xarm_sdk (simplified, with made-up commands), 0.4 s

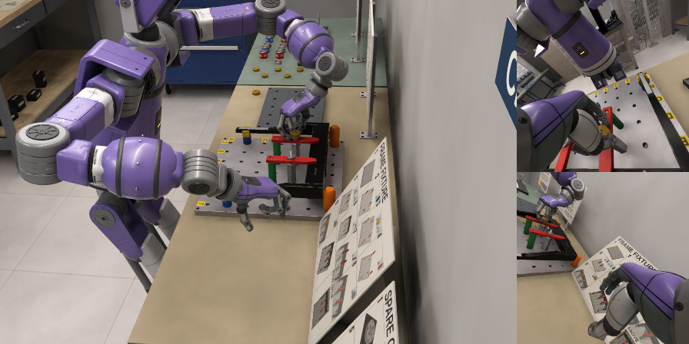R 392 -380 164, 14 10 -98, 80 57 17, 62, tips 15 8 124, 23 85 125, 6 85 126, -10 41 66. L 412 96 103, 0 0 -100, 93 36 0, 18, tips 24 -31 123, 25 -62 124, 5 -67 126, -10 -43 56. Base. Camera 557 -1335 924, -15 82 -55, 99 14 -6
right.set_servo_cartesian([392.0, -379.6, 164.4, 170.0, 0.1, 125.3])
right.set_gripper_position(548)
right.move_thumb(14.9, 8.5, 124.4)
right.move_index(23.3, 85.4, 125.5)
right.move_middle(6.4, 85.3, 125.9)
right.move_ring(-10.2, 40.6, 66.1)
left.set_servo_cartesian([412.3, 96.2, 103.0, -179.9, -0.3, 111.1])
left.set_gripper_position(161)
left.move_thumb(24.1, -31.4, 123.2)
left.move_index(24.5, -61.9, 123.7)
left.move_middle(5.2, -67.2, 125.7)
left.move_ring(-9.9, -43.5, 55.5)
base.move(0.0, 0.0, 0.0)

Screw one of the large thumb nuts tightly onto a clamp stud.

right.set_servo_cartesian([392.4, -380.0, 163.9, 170.0, 0.0, 125.3])
right.set_gripper_position(545)
right.move_thumb(14.9, 8.3, 124.5)
right.move_index(23.4, 85.2, 125.5)
right.move_middle(6.4, 85.1, 125.8)
right.move_ring(-10.2, 40.6, 66.2)
left.set_servo_cartesian([414.0, 92.6, 103.7, -180.1, -0.1, 111.3])
left.set_gripper_position(283)
left.move_thumb(18.4, -20.9, 123.9)
left.move_index(24.3, -72.1, 124.6)
left.move_middle(5.0, -74.2, 125.7)
left.move_ring(-9.9, -42.5, 59.0)
base.move(-0.2, 0.0, 0.0)
